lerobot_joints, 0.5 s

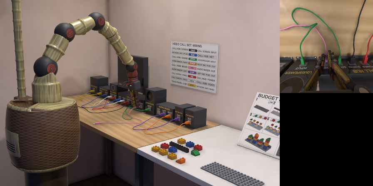R joints -1 35 29 79 -1 29 6, 714 16 854, 16 -1 -99, 6 100 0, 11. Torso joints 250. Base. Camera -853 -1718 1451, 66 72 -21, 74 -68 0
{"j1.pos": -1.5, "j2.pos": 34.5, "j3.pos": 28.6, "j4.pos": 78.5, "j5.pos": -1.0, "j6.pos": 28.9, "j7.pos": 5.9, "grip.pos": 8, "t1.pos": 250.2, "forward.pos": 0.0, "left.pos": 0.0, "turn_left.pos": 0.0}

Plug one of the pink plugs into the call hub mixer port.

{"j1.pos": -1.4, "j2.pos": 35.4, "j3.pos": 28.2, "j4.pos": 77.4, "j5.pos": -1.2, "j6.pos": 29.2, "j7.pos": 6.1, "grip.pos": 0, "t1.pos": 250.1, "forward.pos": 0.0, "left.pos": -0.2, "turn_left.pos": 0.0}
